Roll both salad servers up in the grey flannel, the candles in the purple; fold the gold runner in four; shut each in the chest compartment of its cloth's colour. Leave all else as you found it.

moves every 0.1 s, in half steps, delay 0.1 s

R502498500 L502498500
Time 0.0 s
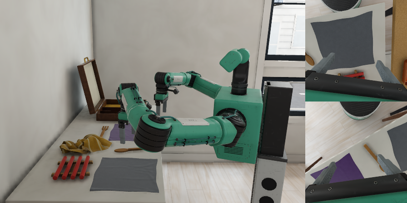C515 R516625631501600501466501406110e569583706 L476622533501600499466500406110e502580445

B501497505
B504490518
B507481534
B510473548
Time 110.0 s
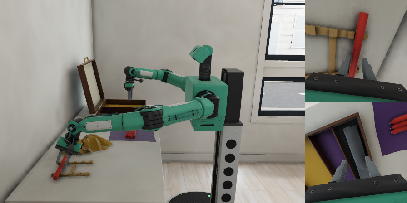C515 R459634757500600500484500401048e532596815 L389668555461592500408461493031e502599538

L500506500
hold
hold
hold
hold
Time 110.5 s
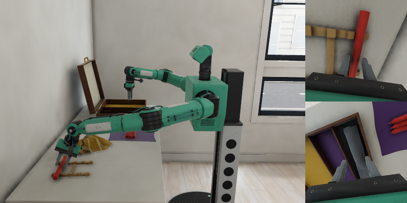C515 R459634757500600500484500401048e532596815 L389670555461592499408461493031e501601539

hold
L504496501
hold
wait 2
L502498500500500500497
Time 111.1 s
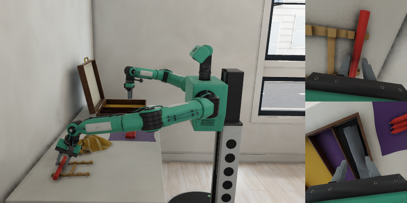C515 R459634757500600500484500401048e532596815 L389670555461592499408461493031e501600539

hold
L502498502500500500497
hold
L502498500500500500497
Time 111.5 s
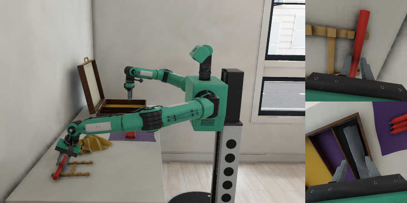C515 R459634757500600500484500401048e532596815 L389670556461592499408461493025e501600539

hold
L502498500500500500497
hold
L502498500500500502497
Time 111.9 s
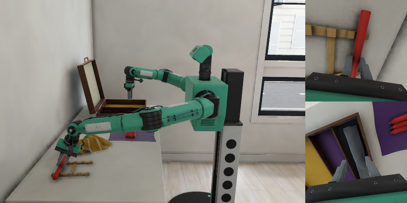C515 R459634757500600500484500401048e532596815 L389670555461592499408461493020e501601539

hold
L504498499500500500500
hold
hold
L504476499
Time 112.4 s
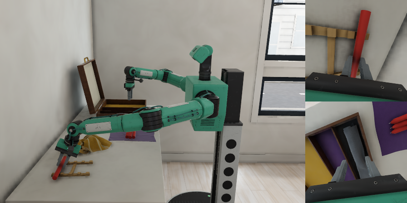C515 R459634757500600500484500401048e532596815 L389670555460592499408460493020e501601539

L508454501502500498500
L519438507501500494500
L531436517500500486500e501464504
L542438538501502480500e494460511
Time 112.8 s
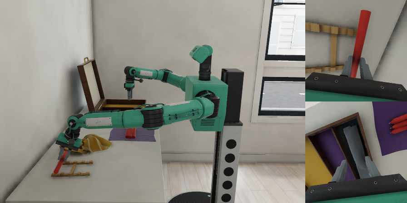C515 R459634757500600500484500401048e532596815 L392661556464593500407464493020e502597537

L552446559501502478500e492464513
L560460570500502476500e490470516
L563470575500502476500
L558484574501502482500
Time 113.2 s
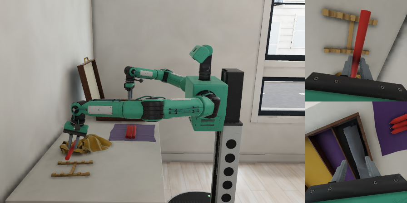C515 R459634757500600500484500401048e532596815 L403650569480598500402480494020e502588538

L554494570500502490500
L553498567499502494500
L555498568501500494500e499490504
L556498570501500496500e497488507
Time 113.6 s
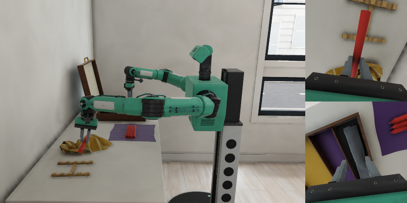C515 R459634757500600500484500401048e532596815 L414649584487599500401487496020e503586538

L556500570501502496500e497492507
L556500570e493494509
L556500570499500496500e490494514
L556500572499500496500e487494518
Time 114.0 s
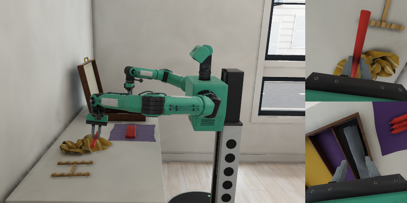C515 R459634757500600500484500401048e532596815 L426649600490599500401490496020e503583539

L556500572501502496500e487492520
L554498574
L554500574501500496500
L552502575
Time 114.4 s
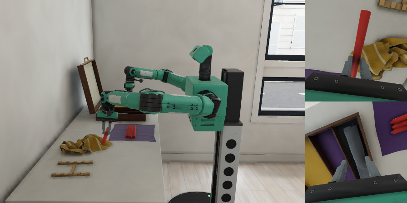C515 R459634757500600500484500401048e532596815 L438649616492600500400492497020e500581543

L550502573499502496500
L548500575e474492543
L547500578501502496500e473490549
L544500576
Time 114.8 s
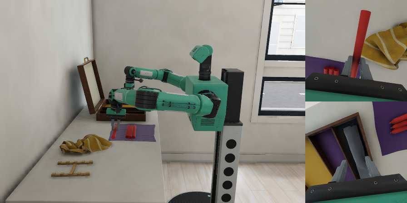C515 R459634757500600500484500401048e532596815 L449650633494600500400494498020e495580550

L540502575502500498500
L538502575501500496500
L534502576e474498563
L529502578500502498500e474496569
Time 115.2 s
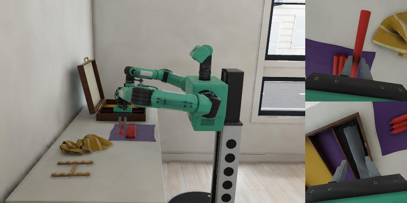C515 R459634758500600500484500401048e532596815 L457651650497600500400497498020e490579562

L525504579500502498500e475502573
L524510589e475510583
L521514596502500498500e476514593
L519520592e481518586
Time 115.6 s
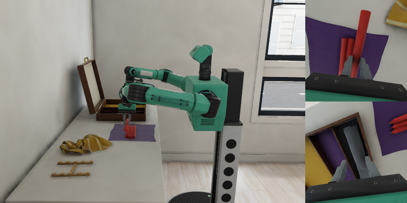C515 R459634758500600500484500401048e532596815 L462653670499600500400499499020e484579578

L516528576e486522575
L511534547502500500500
L505536517
L502538502
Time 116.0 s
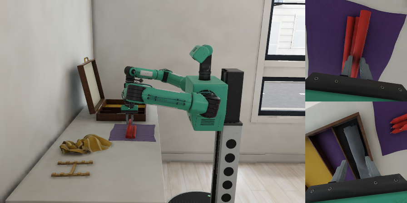C515 R459634758500600500484500401048e532595815 L465660684500600500400500498020e481583594

L502534500500500500500
L502520500
hold
hold
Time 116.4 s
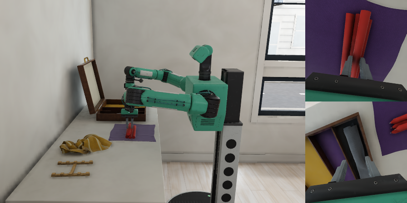C515 R459634758500600500484500401048e532596815 L465666685500600500400500498020e480588595

hold
L502498498
hold
L502500498
hold
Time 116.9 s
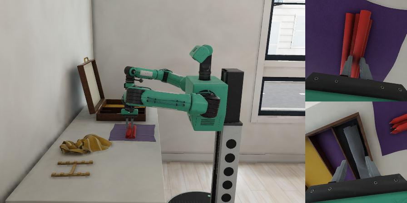C515 R459634758500600500484500401048e532596815 L465666685500600500400500498020e480588595

L501498496
hold
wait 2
L502500500
hold
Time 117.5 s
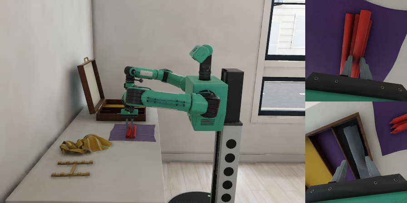C515 R459634758500600500484500401048e532596815 L465666684500600500400500498020e480588595

L502502498
L500502498
hold
L502500498
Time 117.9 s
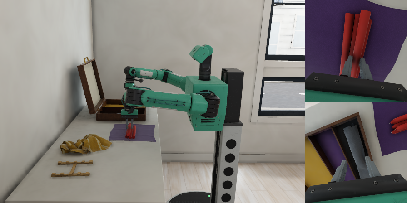C515 R459634758500600500484500401048e532596815 L465667684500600500400500498020e480588595

hold
hold
L502498498500500500508
hold
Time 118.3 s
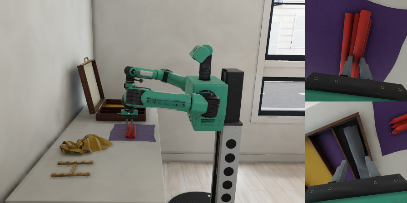C515 R459634758500600500484500401048e532596815 L464667684500600500400500498020e480588595

hold
hold
hold
hold
R501500492500508500500 L501484496
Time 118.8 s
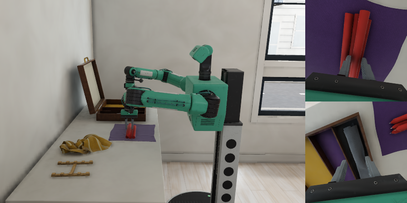C515 R459634758500600500484500401048e532596815 L464667684500600500400500498028e480588595

R497502484500518500497 L501470496
R494504477500526500500 L499468492e503480495
R493506471500532500497 L496472490
R490508465500536500500e473494484 L494480487
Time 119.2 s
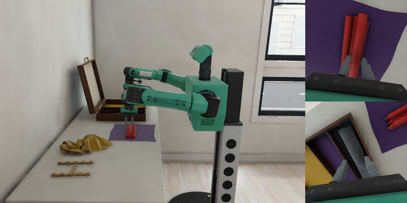C515 R458635754500600500470500405042e530596813 L464662683500600500400500498028e481585594

R488508461498536500500 L492490485
R487508457498536500500 L487494482
R487512457500536498496 L483496482
R485512456500536500500 L481496481
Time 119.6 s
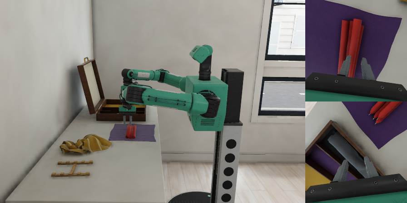C515 R455638746500600500444500417038e524595810 L461660680500600500400500498028e481584591

R485512454500536500500 L480496479
R485514454500536500500 L478496477
R484514452500534500496 L478496477
R482516452500536500500 L476498477
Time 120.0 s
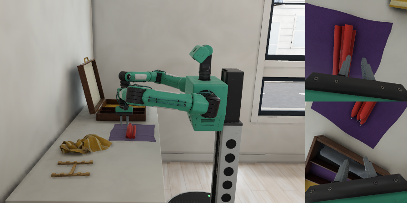C515 R451641736501600500424501435034e516596805 L456659676500600500400500499028e481585588

R482518452500536500500 L476498477
R484520452500536500500 L476498477
R485520454500536502497 L478496477500500502503
R485520456500534502500e469502469 L478496477e501498494
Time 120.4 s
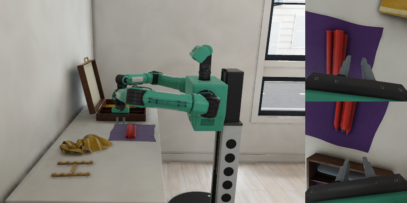C515 R447646726501600500409501459031e508597798 L450659671500600500400500498028e482586585

R485524458500534500500 L478498479
R488528461498530500500 L481500481
R488534461498526500500 L483504480
R488542463500520500500 L485514482498500500500
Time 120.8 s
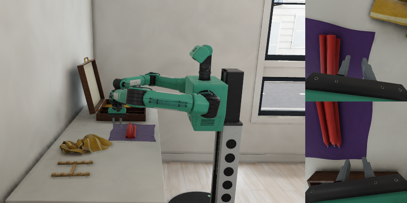C515 R444652717501600500402501483031e502599791 L445659667500600501400500498031e482585583

R491550467500516500500 L485526484
R491552471500512502500 L488532486
R492548475500510502500 L488532488
R495540481500508500500 L492526489
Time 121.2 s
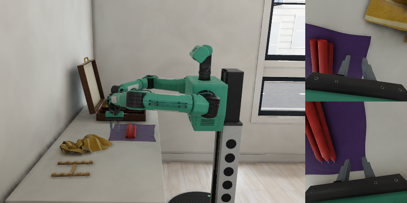C515 R441664710500600500400500494031e498603786 L442666664500600500400500498031e482589582

R498528486500506500500 L495516493
R499514492 L499506496
L502502498
hold
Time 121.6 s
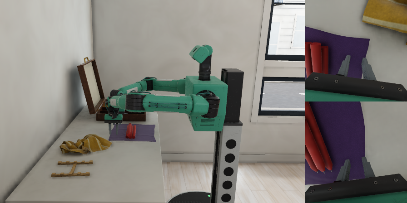C515 R440669708501600500400501498031e496607783 L441669663500600500400500499031e481592582

hold
hold
R500504498 L500502498
R498510498 L496508499e499504506
R498514498 L494512499e498504511
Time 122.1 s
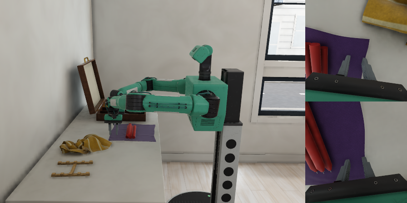C515 R440670708500600500400500498031e496607783 L440670663500600500400500498031e481592582

R498514500 L496512499
R498512500 L498512500
R498510498500502502500 L496510499
R498506498 L498504498
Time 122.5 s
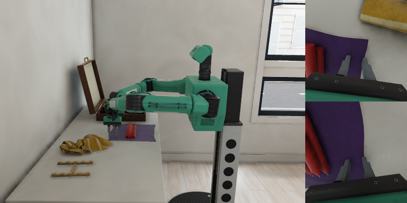C515 R439673708500600500400500498031e496609782 L439673663500600500400500499031e481593583

hold
hold
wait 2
L502500498
R502500498 L502502498
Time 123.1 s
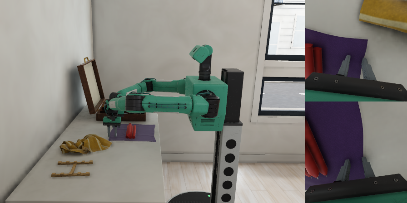C515 R438674708500600500400500499031e496609782 L438673663500600500400500498031e481593583

R502504498 L502504500
R502506500 L502504500
R502504500 L502504498
R504504499500500500497 L502504498502500500497
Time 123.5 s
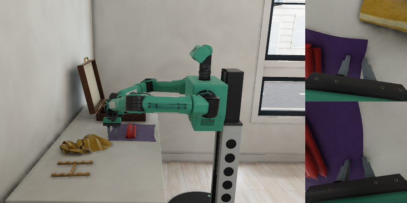C515 R438675708500600500400500499031e496609782 L438674663500600500400500498031e481594584

R504506499 L502506498500500500496
L504506497
R506506499500500500496 L506506499500500500497
R508506499 L506506499
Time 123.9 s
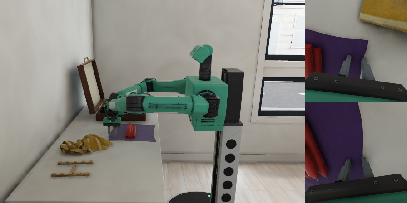C515 R439675708499600500400499499028e496610782 L439674663500600500400500498027e481594583

R508504499502500500494 L506506499500500500495
R508506501 L508506499
R508506501500500500496 L508506499500500500495
R508504501 L510506498
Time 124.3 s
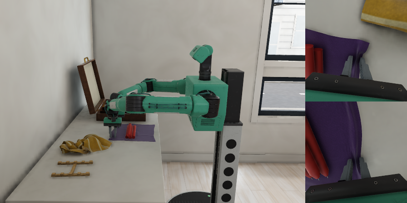C515 R440675708499600500400499499018e496610782 L439674663500600500400500498019e481594583

R508504501500498498495 L508504499500500500496
R510506500 L510504498
R512506500500500500495 L512506498500500500495
L510504498500500500495
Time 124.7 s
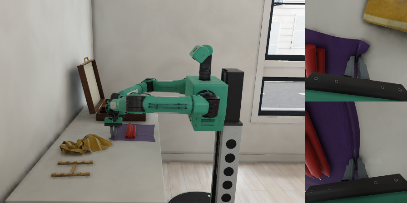C515 R441675708500600500400500498009e496610783 L441674663500600500400500498010e481594582

R506504499
hold
L504506499
R502506500
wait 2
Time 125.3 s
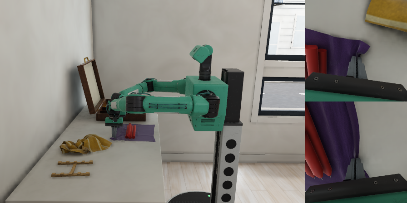C515 R442675708499600500400499498002e497610784 L441674663499600500400499498002e481594582

hold
hold
R502504502
hold
L504504499
R504506499
hold
hold
R502504500 L504506497
hold
hold
R502506500
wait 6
R502504502
hold
hold
R502506500
hold
hold
hold
hold
R502504500
hold
hold
R502506500
hold
hold
hold
hold
R502504500
hold
hold
R502506500
hold
hold
hold
hold
R502504500
hold
hold
R502506500
hold
hold
R504496501500500502500 L506496499500500502500
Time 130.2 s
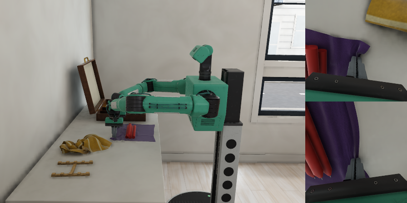C515 R442675708499600500400499498002e497610783 L442674663499600500400499498002e481594582

R506486501501500504500 L508486499501500504500
R508472501501500506500 L512472500499500506500
R514464500502500510500 L516464499500500510500
R518462499500500514500 L520464499500500514500
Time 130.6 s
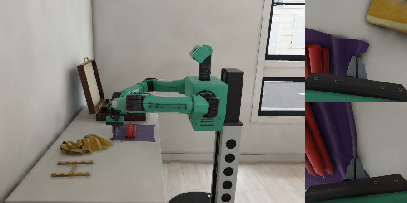C515 R442672708497600500400497498002e497608785 L443672663497600500400497498002e482592581

R522466501501502516500 L522466499501500516500
R524470500501500516500 L526470500501500516500
R528474500501500518500 L528474500499500516500
R530476499499500518500 L530476499499500518500e507470493
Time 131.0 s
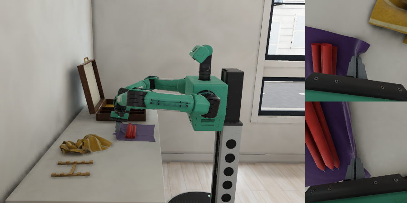C515 R447665708485599500401485498002e501605790 L447664663485599500401485498002e483586577

R532480499499500518500 L532478499499500518500e507470495
R534482499501500520500 L534484499499500518500e506476497
R534486499501500520500 L534488499501500518500
R534492499501500518500 L534492499501500520500
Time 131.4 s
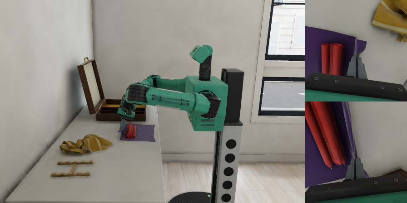C515 R453661708471596500404471498002e505604795 L454660663471596499404471498002e485579576

R536500500501500518500 L536498498499500520500
R536504500499500520500 L538502500499500518500
R536506500499500520500 L536504500499500518500
R534508499501500518500 L534508499499500518500
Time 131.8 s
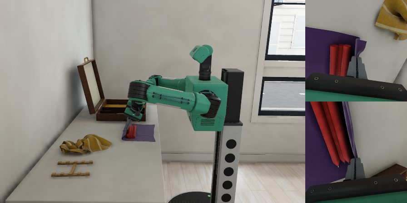C515 R461660708457590499410457498002e509605799 L461659663457590500410457498002e485576577

R530510497501500516500 L532512499499500516500
R526514498500502514500 L528516498500500514500e495504521
R522518501502502512500 L522518499500500512500
R518516499501500508500e502510502 L516516499499500508500
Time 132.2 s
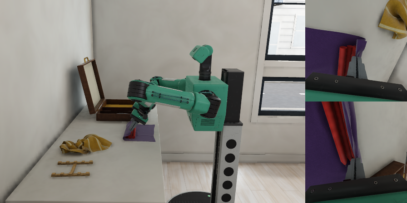C515 R468663708446584499416446499002e512609801 L468662663446584499416446499002e484576581

R512512498501500506500e500504502 L512512498499500504500
R506506499501500504500 L508508499500500502500
R504500497
L502498498
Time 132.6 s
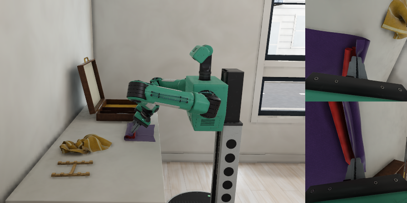C515 R470666709442581500419442499002e512610801 L470665663442581499419442499002e483578583

hold
hold
hold
R502498500500500500516 L502498498500500502516
hold
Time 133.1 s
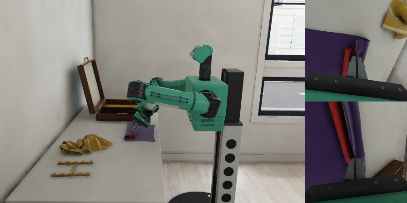C515 R470666708442581500419442499004e512610801 L470665663442581499419442499006e483578583

R502498498
hold
hold
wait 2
R514492498499500496500 L514492500499500494500
